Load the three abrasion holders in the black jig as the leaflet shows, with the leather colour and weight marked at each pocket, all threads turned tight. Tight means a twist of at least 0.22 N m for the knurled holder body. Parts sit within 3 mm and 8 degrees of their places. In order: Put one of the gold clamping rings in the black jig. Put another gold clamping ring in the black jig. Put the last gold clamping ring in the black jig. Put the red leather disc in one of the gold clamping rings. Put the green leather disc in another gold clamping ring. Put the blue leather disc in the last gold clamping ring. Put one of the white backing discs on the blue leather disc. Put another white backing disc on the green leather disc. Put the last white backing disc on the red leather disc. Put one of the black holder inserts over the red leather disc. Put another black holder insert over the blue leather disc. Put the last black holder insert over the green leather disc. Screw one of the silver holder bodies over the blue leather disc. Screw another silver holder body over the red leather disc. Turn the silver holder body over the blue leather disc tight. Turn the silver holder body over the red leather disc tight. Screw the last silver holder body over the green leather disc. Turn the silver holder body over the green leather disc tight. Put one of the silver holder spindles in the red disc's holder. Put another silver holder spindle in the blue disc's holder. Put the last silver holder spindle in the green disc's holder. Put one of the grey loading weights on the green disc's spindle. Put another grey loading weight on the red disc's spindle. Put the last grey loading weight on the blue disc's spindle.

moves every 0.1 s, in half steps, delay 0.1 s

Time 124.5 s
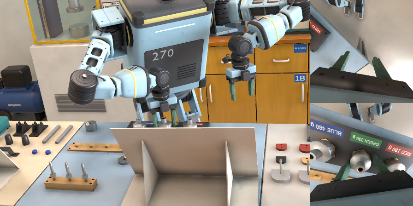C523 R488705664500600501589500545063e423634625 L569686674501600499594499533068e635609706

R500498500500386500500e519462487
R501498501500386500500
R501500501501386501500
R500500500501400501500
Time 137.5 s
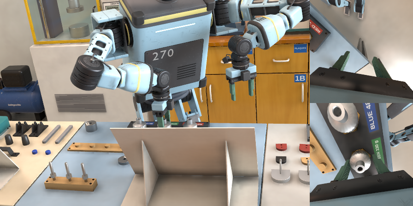C523 R488706664500600501513499599064e431620621 L569686674501600499594499533068e635609706

R500500500500442500482
R500500500500472500500
R500500500500492500500
hold
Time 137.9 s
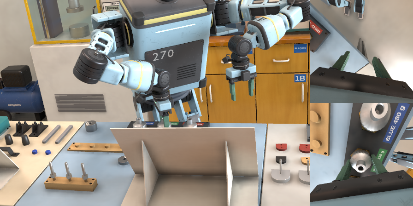C523 R488706664500600501477499597056e433616621 L569686674501600499594499533068e635609706

hold
hold
R499500499501536501500
R499502499501572501500
R499502499499594501500
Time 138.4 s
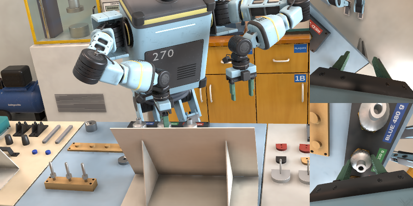C523 R488706664500600501495499600056e431619621 L569686674501600499594499533068e635609706

R497502500499604501500
R497502500500610500500e477534508
R499502501500610500500
R497502503501610501500
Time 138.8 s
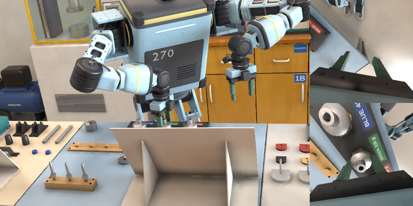C523 R488706663500600500567500574056e426627623 L569686674501600499594499533068e635609706

R499502504500610500500
R499502504500610500500e484534510
R500502503500612500500
R501502504500612500500
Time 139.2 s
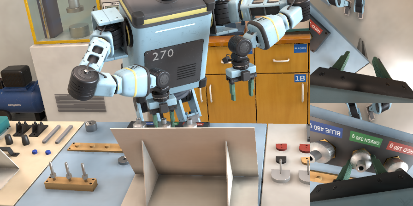C523 R487706663500600500600500500056e422634625 L569686674501600500594499533068e635609706

R501502504500610500500
R503502503501610499500e487532513
R503502503501610499500
R504502501500610500500
